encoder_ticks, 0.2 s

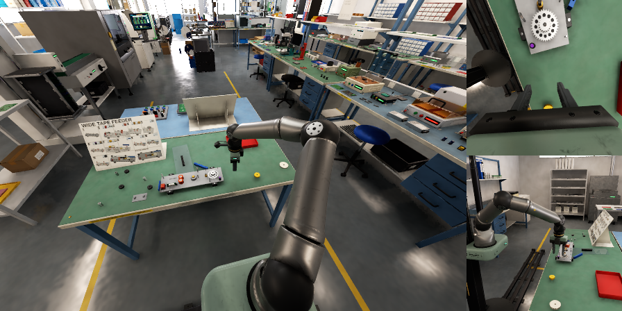R joints 41 57 62 97 -57 63 -41, 586 -1 922, 0 0 -100, 99 -16 0, 53. Torso joints 550. Base. Camera 13 132 1565, 70 -16 -70, -22 -98 0
2510,2699,2755,3150,1404,2761,1581,53,550,0,0,2048

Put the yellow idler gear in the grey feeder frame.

2577,2692,2754,3162,1408,2755,1544,53,550,0,0,2048
